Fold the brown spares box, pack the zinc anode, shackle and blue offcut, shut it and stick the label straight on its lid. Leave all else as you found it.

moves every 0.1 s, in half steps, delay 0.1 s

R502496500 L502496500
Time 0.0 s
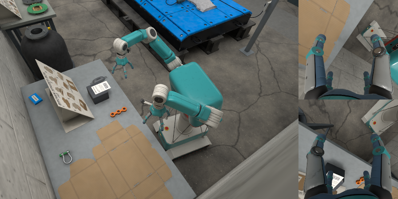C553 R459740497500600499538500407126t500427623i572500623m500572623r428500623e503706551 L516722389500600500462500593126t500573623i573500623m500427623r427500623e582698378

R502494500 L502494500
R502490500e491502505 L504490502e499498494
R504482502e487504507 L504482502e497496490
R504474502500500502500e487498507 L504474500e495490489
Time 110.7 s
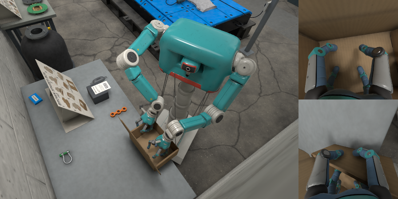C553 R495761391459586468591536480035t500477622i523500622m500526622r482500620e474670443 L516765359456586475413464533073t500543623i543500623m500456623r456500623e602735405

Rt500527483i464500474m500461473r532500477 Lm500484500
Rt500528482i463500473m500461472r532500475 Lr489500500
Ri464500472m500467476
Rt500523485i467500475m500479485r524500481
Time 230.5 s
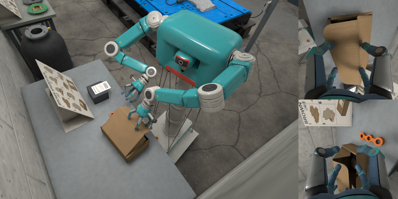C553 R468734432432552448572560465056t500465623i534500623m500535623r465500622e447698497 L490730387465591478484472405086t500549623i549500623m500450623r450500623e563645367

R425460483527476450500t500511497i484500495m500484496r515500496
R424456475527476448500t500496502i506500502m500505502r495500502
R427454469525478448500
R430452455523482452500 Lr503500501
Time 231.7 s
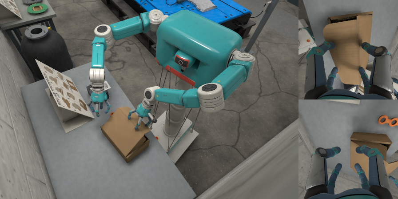C553 R436721394495593464600504495053t500467623i533500623m500533623r467500623e438665487 L490730387465591478484472405086t500549623i550500623m500450623r450500623e563645367

R475576447508486505500
R476576461510484503500
R481566472508484503500
R492550481506490503500
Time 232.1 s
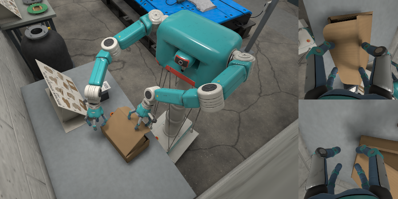C553 R431737383496595469600506506053t500467623i533500623m500533623r467500623e449673470 L490730387465591478484472405086t500549623i550500623m500450623r451500623e563645367

R503534486502496502500
R511526487
R513524485 L502500498
R513524485
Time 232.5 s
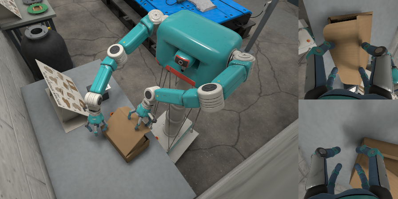C553 R432746380497596471599506510053t500467623i533500623m500533623r467500623e459677462 L490730387465591478484472405086t500549623i550500623m500450623r451500623e563645367

R513522485
R511514491
hold
R500498500
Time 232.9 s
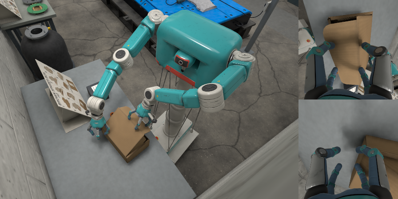C553 R434750377497596471599506509052t500467623i533500623m500532623r467500623e467679455 L490730387465591478484472405086t500549623i550500623m500450623r451500623e563645367

Lr502500501
hold
L502500498498498500500
L496506496491486509500
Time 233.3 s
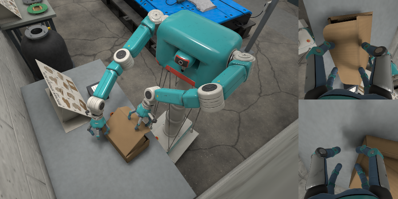C553 R434750377497596471599506509052t500467623i533500623m500533623r467500623e468679455 L490730387465591478485471405086t500549623i550500623m500450623r451500623e563645367

L487512493482472522500
L478514496482476522500r500500499
L474512495489490513500r499500499
L477510490
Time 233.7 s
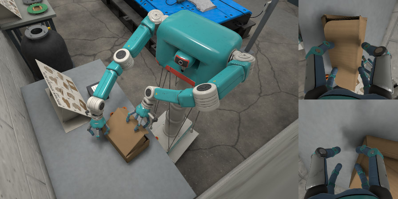C553 R434750377497596471599506509052t500467623i533500623m500533623r467500623e468679455 L486732385458583463502461408086t500549623i551500623m500450623r452500623e560648370

L479510484500500500500i498500500r498500500
L485506487m500501500
Li497500500
L498498500
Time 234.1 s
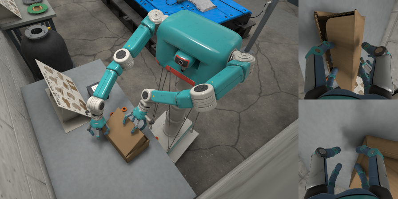C553 R434750377497596471599506509052t500467623i533500623m500533623r467500623e468679455 L483734382458583463503460408086t500550623i551500623m500450623r451500623e558651372

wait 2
Li497500500
hold
R502496502 Li496500501m500501500
hold
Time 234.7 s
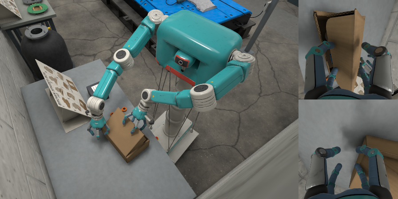C553 R434750377497596471599506509052t500467623i533500623m500533623r467500623e468679455 L483734382458583463503460408086t500549623i551500623m500450623r450500623e558651372

hold
hold
L498512500507500495500i495500500
L496524498511500487500e495514508
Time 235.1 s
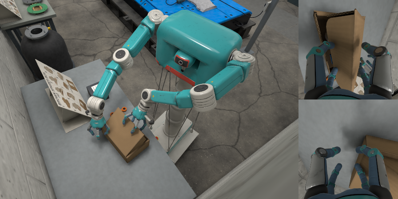C553 R434750377496596471599507509052t500467623i533500623m500533623r467500623e467679455 L482735382459583463503461408086t500549623i550500624m500450623r450500623e558651372

L498532498511500487500e493518507
L500532500507500493500
L506532505500502500500r501500500
L509528507497502506500t500502500i500500499m500496500r498500500
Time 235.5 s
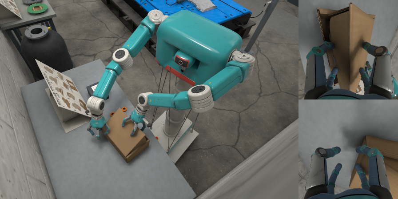C553 R434750377496596471599507509052t500467623i533500623m500533623r467500623e467679456 L482741382465588469500467406087t500551623i549500623m500450623r449500623e556655373

L509516507502500500500t500503500i501500500
L509502507507500491500t500505500i503500500m500495500r497500501
L509498507509500487500t500508499i507500500m500494499r493500500
L511500509509500489500t500505499i504500500m500497500r496500500
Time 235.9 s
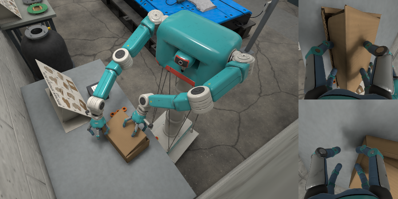C553 R434750377497596471599506509052t500467623i533500623m500533623r467500623e467679456 L484744384467590470500469405095t500555623i553500623m500446623r445500623e557657373

L511504509t500511499i512500500m500491500r489500500
L511508511502502496500t500510499i508500500r491500500
L513522513500502500500t500509499r492500500
L513534513498500504500
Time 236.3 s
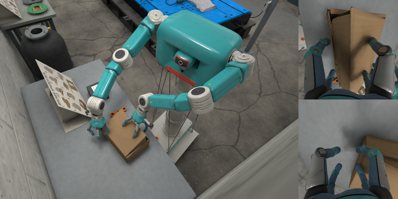C553 R434750377497596471599507509052t500467623i533500623m500533623r467500623e467679456 L485745385470591473498471404116t500567622i563500623m500438623r433500623e557657373

L511538511498500504500t500502500
L507534509496500502500t500500501r502500501e495520510
L505532507496500502500t500499501r504500501e493518511
L503526506498502502500t500495502i497500501m500503501
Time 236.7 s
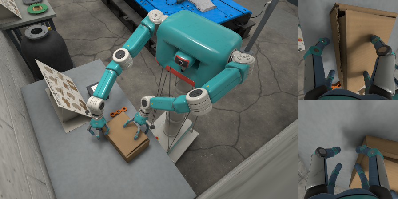C553 R434750377497595471599506509052t500467623i533500623m500533623r467500623e467679456 L487753386467589470500468405120t500570622i563500623m500437623r431500623e556662375

L504516504t500485503i485500502m500515502r516500504
L504506504500500500500t500476503i471500501m500529501r530500504
Lt500470501i463500497m500537497r541500501
Lt500480500i478500498m500522498r531500499
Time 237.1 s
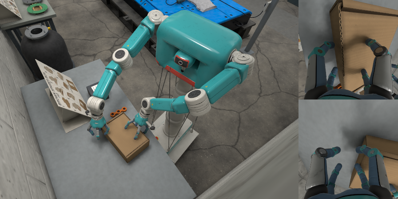C553 R434750377497596471599507509052t500467623i533500623m500533623r467500623e467679456 L487755386465589470500467405089t500557625i545500625m500455625r442500625e556664375

L506506503t500487499i490500497m500510497r522500497
Lt500495499i502500499m500498499r509500498
Lt500500499i507500499m500492499r502500499
Lt500501499
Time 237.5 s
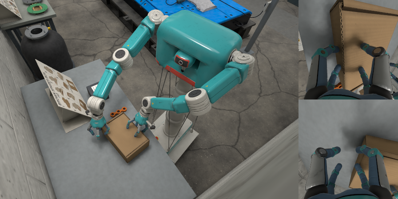C553 R434750377496595471599507509052t500467623i533500623m500533623r467500623e467679456 L487754387465588469500467405070t500547624i537500624m500464623r451500624e556663375

L500498500500500500500t500499500i512500501m500487501r497500501
Lt500511501i514500502m500486502r495500501
Li511500501m500489501
Lt500509500
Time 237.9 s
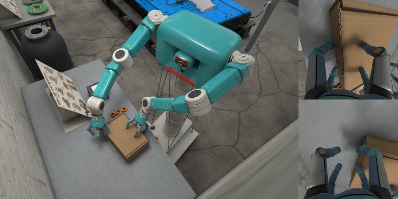C553 R434750377497596471599506509052t500467623i533500623m500533623r467500623e467679456 L486754387464588469500467406089t500552624i551500625m500449625r447500625e556663375

Lr499500500
R500492504 L502496502
R495476514 Lt500505500i505500500m500494500r495500500
R489460527t500504500i495500500m500495500r505500500 Lt500511500i513500500m500487500r487500500
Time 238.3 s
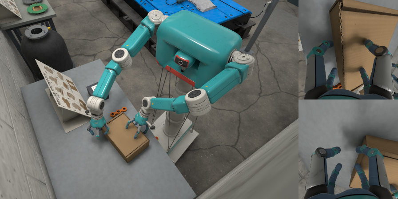C553 R434749377497596471599506509052t500467623i533500623m500533623r467500623e466679456 L487754387465588470500467405098t500557624i554500625m500446625r446500625e556663375

R484458539498496500500t500510500 Lt500514499i517500498m500483498r483500498
R481464548498492500500i495500500r505500500 Li514500498m500487498
R475476568496486502500t500504500i495500500m500495500r505500500 Lr493500498
R471486588496480504500t500502500i495500500m500495500r505500500
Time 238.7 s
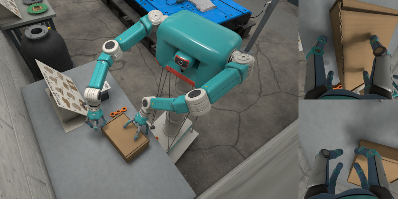C553 R430741386497595469599508513039t500475623i528500623m500528623r472500623e451677470 L487754387465588470500467405126t500572623i571500623m500429623r430500624e556663375

R474490598495476510500t500499500i498500500m500498500r502500500 Lt500501500
R484486601496476516500t500507498i491500497m500492497r509500497e449480610 Lr499500500
R498484600501478526500t500501500i498500500m500499500r501500500
R508482601507480535500t500507497i488500495m500489496r512500495
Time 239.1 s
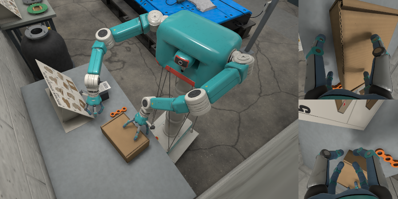C553 R424739408492594466594518529031t500478622i522500622m500522622r478500622e438675493 L487754387465588470500467405126t500573623i573500623m500428623r427500623e556663375

R518480600510480543500t500498501i502500501m500502501r498500501
R527482599513478550500
R535484596519478554500
R541484592520480558500
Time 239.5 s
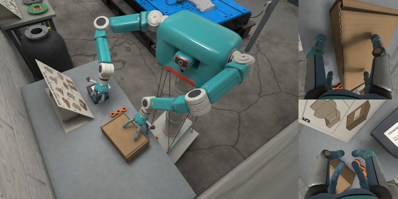C553 R428735430465589471576545546031t500478623i521500622m500522622r479500622e433667512 L487754387465588470500467405126t500573623i573500623m500428623r427500623e556663375

R543486591520478562500m500501501
R546492589520478562500
R546500589520476560500
R544508589520474558500
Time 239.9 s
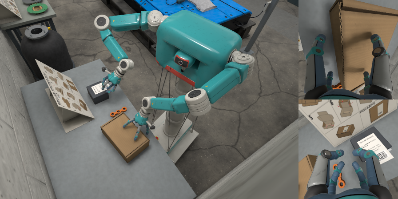C553 R436733450432569475541565564033t500477623i523500623m500524623r477500623e433668517 L487754387465588470500467405126t500573623i573500623m500428623r427500623e556663375

R537520590517472554500
R531532589509470547500
R524548585502468536500
R515554576495468526500e518540566
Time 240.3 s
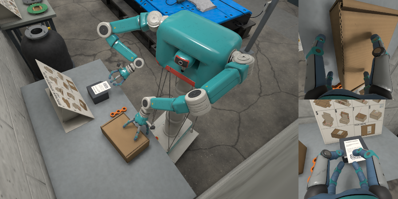C553 R444739469417542464500565576033t500477623i523500623m500524623r477500623e435678520 L487754387465588470500467405126t500573623i573500623m500428623r427500623e556663375

R506550561492474515500e521532574
R504538545493480509500e518522558
R502518522e509510531
hold
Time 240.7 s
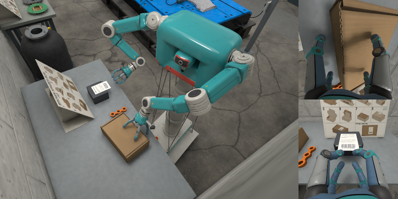C553 R445749481421531448479567571033t500477623i523500623m500524623r477500623e439685533 L487754387465588469500467406126t500573623i573500623m500428623r427500623e556663375

hold
hold
R483510488 L502474500500500498500
R464522476498498500500 L504452498t500496500i495500500m500505500r505500500
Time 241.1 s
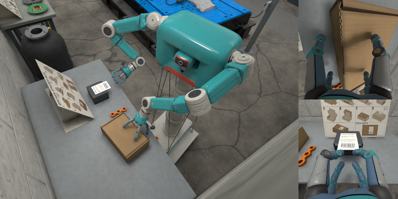C553 R445749480421531448479567571033t500477623i523500623m500524623r477500623e439685535 L487754387465589470500467405126t500573623i573500623m500428623r427500623e556663375

R459522472 L501436494502500498500t500488500i488500500m500512500r512500500
R462514474 L499432488t500488500i488500500m500512500r512500500
R468506479 L493444467500508500500t500490500i489500500m500511500r511500500
R473500483 L488462443498516500500t500493500i489500500m500511500r511500500
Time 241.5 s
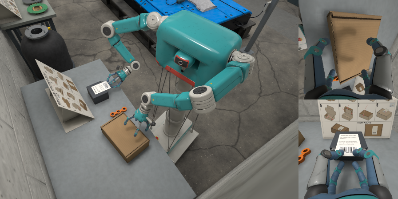C553 R435753474421531447479568570033t500477623i523500623m500524623r477500623e438684532 L486739383465589471497468405107t500560624i560500623m500440623r440500623e559652371

R485498490 L482472422500520500500t500495500i489500500m500512500r511500500
L479474410500520500500t500495500i489500500m500511500r511500500e524492478
L479476404500522500500t500494500i489500500m500511500r511500500e522500480
L479476408500522502500t500493500i488500500m500512500r511500500
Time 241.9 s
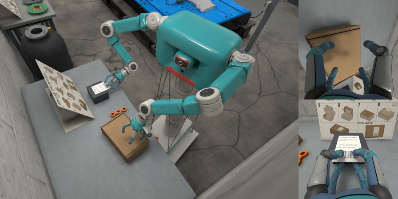C553 R433754472421531447479567571033t500477623i523500623m500524623r477500623e438683531 L482735367462589476484468407089t500554624i549500623m500452623r451500623e563651367

L482478418500520502500t500492500i488500500m500512500r512500500
L487482432498518500500t500491500i488500500m500512500r512500500
L492488463t500491500i489500500m500505500r511500500
L497494492t500490500i495500500m500506500r506500500
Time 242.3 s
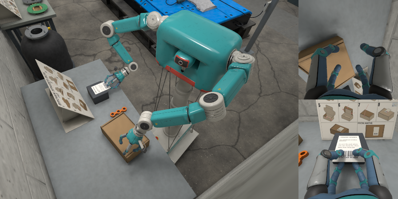C553 R433754472421531447479567571033t500477623i523500623m500524623r477500623e438683531 L478731350459589481472468410066t500545624i536500623m500465623r464500624e567654363

Lt500488500i496500500m500504500r504500500
Rt500504500i496500500m500496500r503500500 L502498502t500498499i495500499m500505499r505500499
Rm500495500r504500500 Lt500495498i489500497m500511497r511500497
Rt500505500i495500500m500495500r504500500 Lt500498499i498500499m500502499r502500499
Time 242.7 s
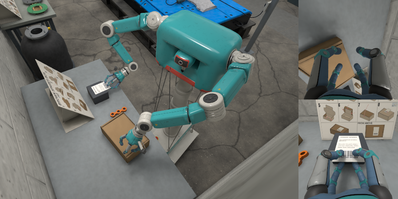C553 R433754472421531447479567571030t500479623i522500623m500522623r478500623e438683531 L478731350459589481472467410052t500535623i529500623m500470623r471500623e567655364

Rt500505500i495500500m500494500r504500500 Lt500492499i495500499m500506499r505500499
Rt500505500i495500500m500495500r504500500 Lt500499501i505500502m500496502r495500502
Rt500505500i495500500m500494500r505500500 Lt500499500i500500501m500500501r499500500
Rt500505500i495500500m500494500r505500500 Lt500500501i504500501m500496501r495500501
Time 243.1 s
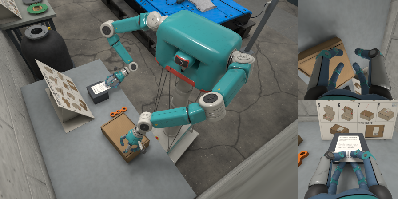C553 R433754473421531447479568571018t500485623i516500623m500516624r482500623e438683531 L478731350459589481472467410044t500531623i527500623m500474623r474500623e567655364

Rt500505500i495500500m500494500r505500500 Lm500497500
Rt500505500i495500500m500494500r505500500
Rt500505500i495500500m500494499r505500500
Rt500499500i494500500m500494499r505500500 Li501500500
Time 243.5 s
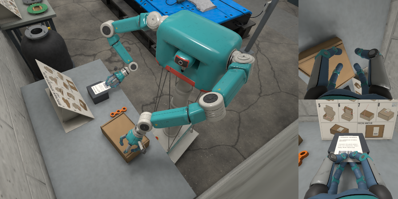C553 R433753472421531447479568571007t500490624i511500624m500510624r488500623e438683531 L478731350459589481472467410046t500530623i529500623m500471623r470500623e567655364

Ri499500500m500494500r505500500
Ri500500499r505500500
Rm500498499r506500500
R498498498t500504498i493500497m500494496r505500497
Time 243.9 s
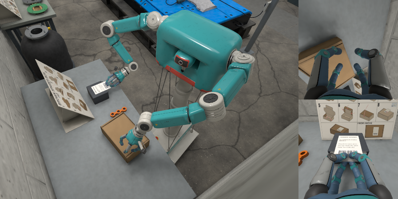C553 R433753473421531447479567571005t500488624i511500624m500507625r492500624e438683531 L478731350459589481472467410046t500530623i530500623m500470623r470500623e567655364

Rt500508496i486500494m500488492r510500493
Rt500512494i481500490m500482489r516500489
Ri480500489m500481488r517500489
Ri480500488m500481488
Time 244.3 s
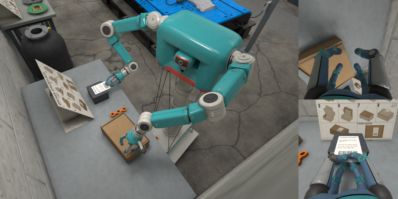C553 R433753473421531447479567571000t500493622i510500624m500506624r493500623e438683531 L478731350459589481472467410046t500530623i530500623m500470623r470500623e567655364

hold
hold
R502490500
R502480500
